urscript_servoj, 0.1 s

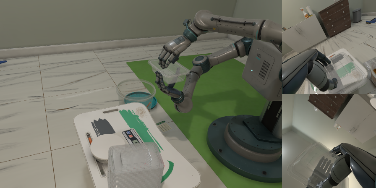R joints 62 13 90 70 121 -95 -11, 614 28 555, 2 -6 100, 95 31 0, 93, tips 14 -10 122, 21 101 120, 4 100 124, -12 101 121, -29 103 97. L joints 138 21 58 87 79 74 -117, 618 21 600, 8 -21 -97, -95 -32 -1, 51, tips 16 -16 122, 21 -81 123, 4 -82 123, -12 -84 120, -27 -85 106. Torso joints 246. Camera 902 923 1002, -16 -84 -52, -99 15 6
servoj([1.0790, 0.2270, 1.5658, 1.2245, 2.1185, -1.6558, -0.1990]) # right
rq_move(0) # right
set_thumb([0.014, -0.010, 0.122]) # right
set_index([0.021, 0.101, 0.120]) # right
set_middle([0.004, 0.100, 0.124]) # right
set_ring([-0.012, 0.101, 0.121]) # right
set_little([-0.029, 0.103, 0.097]) # right
servoj([2.3999, 0.3735, 1.0193, 1.5216, 1.3702, 1.3002, -2.0426]) # left
rq_move(116) # left
set_thumb([0.016, -0.016, 0.122]) # left
set_index([0.021, -0.081, 0.123]) # left
set_middle([0.004, -0.082, 0.123]) # left
set_ring([-0.012, -0.084, 0.120]) # left
set_little([-0.027, -0.085, 0.106]) # left
set_torso([0.246])

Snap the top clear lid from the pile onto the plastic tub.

servoj([1.0808, 0.2273, 1.5669, 1.2264, 2.1185, -1.6550, -0.2007]) # right
rq_move(34) # right
set_thumb([0.014, 0.011, 0.124]) # right
set_index([0.021, 0.096, 0.122]) # right
set_middle([0.004, 0.093, 0.124]) # right
set_ring([-0.011, 0.098, 0.122]) # right
servoj([2.3914, 0.3759, 1.0141, 1.5346, 1.3612, 1.2886, -2.0247]) # left
rq_move(98) # left
set_thumb([0.015, -0.011, 0.122]) # left
set_index([0.021, -0.083, 0.123]) # left
set_middle([0.004, -0.083, 0.123]) # left
